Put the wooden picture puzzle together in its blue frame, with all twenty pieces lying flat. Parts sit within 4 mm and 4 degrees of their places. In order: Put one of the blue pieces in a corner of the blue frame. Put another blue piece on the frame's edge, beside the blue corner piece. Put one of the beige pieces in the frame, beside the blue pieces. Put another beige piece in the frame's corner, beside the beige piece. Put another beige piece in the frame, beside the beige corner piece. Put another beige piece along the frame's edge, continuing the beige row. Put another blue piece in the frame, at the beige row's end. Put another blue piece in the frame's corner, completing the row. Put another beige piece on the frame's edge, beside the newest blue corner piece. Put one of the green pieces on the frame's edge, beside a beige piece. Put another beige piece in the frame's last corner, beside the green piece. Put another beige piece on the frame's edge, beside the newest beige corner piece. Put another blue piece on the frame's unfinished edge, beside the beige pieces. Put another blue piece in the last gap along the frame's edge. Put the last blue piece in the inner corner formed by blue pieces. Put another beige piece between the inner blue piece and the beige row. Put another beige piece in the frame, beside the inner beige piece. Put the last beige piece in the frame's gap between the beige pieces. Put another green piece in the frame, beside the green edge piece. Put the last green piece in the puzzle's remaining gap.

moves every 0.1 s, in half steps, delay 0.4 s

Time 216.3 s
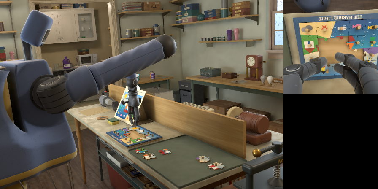C511 R483635700499600503464497593017t500480676i515519678m485519678e526514609

R581496406e531504391
R580496408498502499500e526504395
R580494408498504499500e520504394
R582494408e515506394
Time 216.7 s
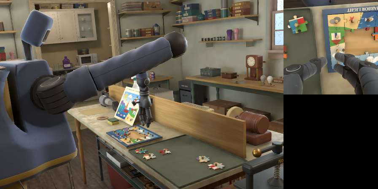C511 R502634680499600502466498594017t500480676i515519678m485519678e535512585

R582494408498504499500e512508390
R580494408e506508398
R580496408499502498500e502510398
R580496408499502498500e498512401
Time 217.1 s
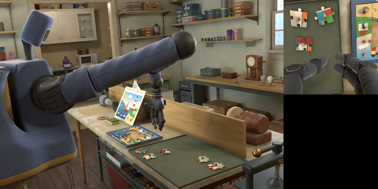C511 R520633658499600502468498595017t500480676i515519678m485519678e541512560

R579502406498504499500e496516407
R580508410e494518414
R578516411e494524421
R577524413499502498500e493530425
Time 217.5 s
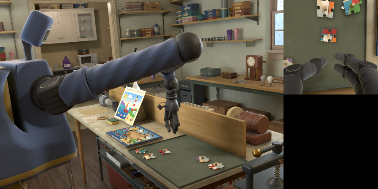C511 R539633637500600502470498595017t500480676i515519678m485519678e542513536

R568534420e493530440
R561538430e494530452
R547542447e497526470
R531542462e501528481
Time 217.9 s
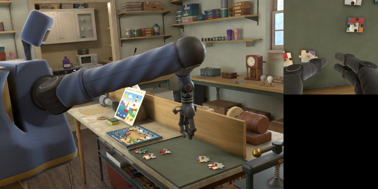C511 R557636617500600501471499596017t500480676i515519678m485519678e541517516

R517536479e503522495
R505526490e504520499
R499512498e503512503
R498502501
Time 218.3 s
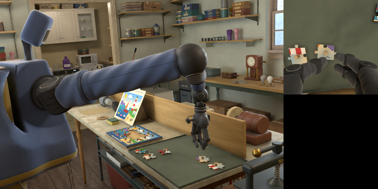C511 R569645603499600501472499596017t500480676i515519678m485519678e539523505

R498496501500500500500
hold
hold
R495500497
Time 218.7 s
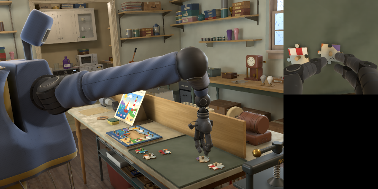C511 R571651600500600501472499596017t500480676i515519678m485519678e540526503

R492502494500502500500
R494504495
R496506499
R496512501
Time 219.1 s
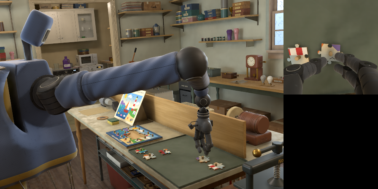C511 R571651600500600501472499596017t500480676i515519678m485519678e540526503

R498518501
R498516501
R496512499
R496506499
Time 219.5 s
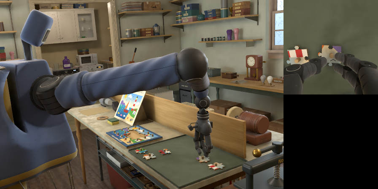C511 R571653599500600501473499596017t500480676i515519678m485519678e540527503

R498502501t500504500i500496500m500496500
R498500501t500505500
Rt500505500i500495500m500496500
Rt500505500i500495500m500495500
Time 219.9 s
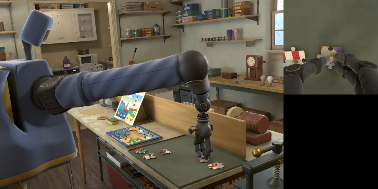C511 R570657599499600501473499596017t500480676i515519678m485519678e540529504

Rt500505500i500501500
Rt500505500i500501500m500495500
Rt500501500m500495500
Rt500499500m500495500
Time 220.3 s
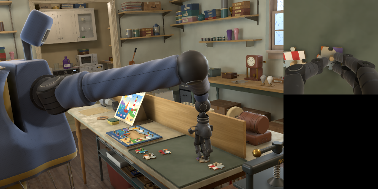C511 R571657599500600501473499596008t500484676i515515678m485515678e540529504

Rt500502499i500497499m500500499
Rt500505498i500495498m500499498
R498498501m500500499
R498494501
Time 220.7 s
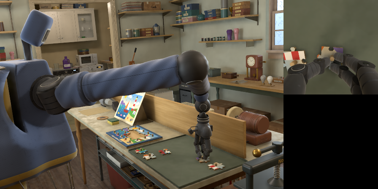C511 R571657599500600501473499596002t500488677i515516679m485509678e540529504

R498488501
R498480501
R496472499
R496470499
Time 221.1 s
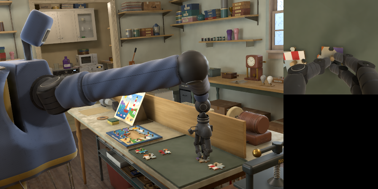C511 R571657599500600501473499596000t500489676i515516678m485508677e541529504

R496474501
R499482502
R498488501
hold
